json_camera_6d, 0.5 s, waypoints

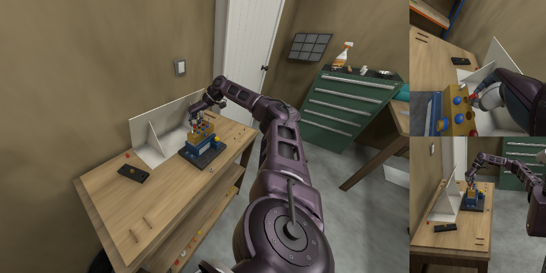R -45 -56 627, -12 78 62, -98 1 -20, 3, tips 13 28 105, 13 52 106, 5 37 56, -9 34 50, -18 34 45. Base. Head -49 39. Camera 551, 0 -77 -64
{"arm": {"position": [-0.045, -0.056, 0.627], "rotation": [0.162, 0.627, -0.762, -0.980, 0.010, -0.200], "gripper": 0.003, "thumb": [0.013, 0.028, 0.105], "index": [0.013, 0.052, 0.106], "middle": [0.005, 0.037, 0.056], "ring": [-0.009, 0.034, 0.050], "little": [-0.018, 0.034, 0.045]}, "base": [0.000, 0.000, 0.000], "head": [-0.860, 0.686]}

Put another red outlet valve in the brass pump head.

{"arm": {"position": [-0.046, -0.052, 0.630], "rotation": [0.161, 0.628, -0.761, -0.980, 0.010, -0.199], "gripper": 0.000, "thumb": [0.014, 0.036, 0.103], "index": [0.014, 0.045, 0.104], "middle": [0.005, 0.037, 0.056], "ring": [-0.009, 0.035, 0.050], "little": [-0.018, 0.034, 0.045]}, "base": [0.000, 0.000, 0.000], "head": [-0.860, 0.686]}
